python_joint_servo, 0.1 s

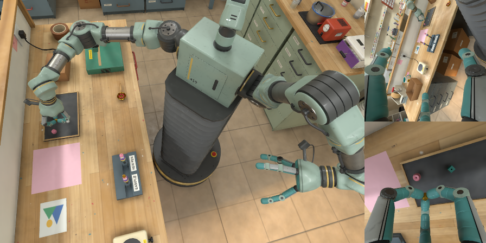R joints 71 63 -77 83 -130 91 -10, 540 -475 68, 17 -2 -98, -98 -5 -17, 8, tips 0 -13 131, 11 6 132, -10 6 132. L joints 148 12 111 117 7 132 28, 329 351 383, 38 -79 -49, -89 -18 -41, 142, tips 0 82 147, 71 -41 147, -71 -41 147. Torso joints 437. Base. Camera 660 190 1037, -44 -19 -88, -57 81 11
right.servo_j([1.247, 1.104, -1.336, 1.443, -2.261, 1.594, -0.178])
right.gripper.move(0.008)
right.move_thumb(0.000, -0.013, 0.131)
right.move_index(0.011, 0.006, 0.132)
right.move_middle(-0.010, 0.006, 0.132)
left.servo_j([2.580, 0.209, 1.930, 2.050, 0.129, 2.308, 0.496])
left.gripper.move(0.142)
left.move_thumb(0.000, 0.082, 0.147)
left.move_index(0.071, -0.041, 0.147)
left.move_middle(-0.071, -0.041, 0.147)
torso.move(0.437)
base.move(0.000, 0.000, 0.000)

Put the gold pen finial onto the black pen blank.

right.servo_j([1.270, 1.152, -1.332, 1.669, -2.307, 1.470, -0.367])
right.gripper.move(0.000)
right.move_thumb(0.000, -0.011, 0.131)
right.move_index(0.007, 0.004, 0.129)
right.move_middle(-0.007, 0.004, 0.129)
left.servo_j([2.578, 0.209, 1.931, 2.048, 0.130, 2.309, 0.496])
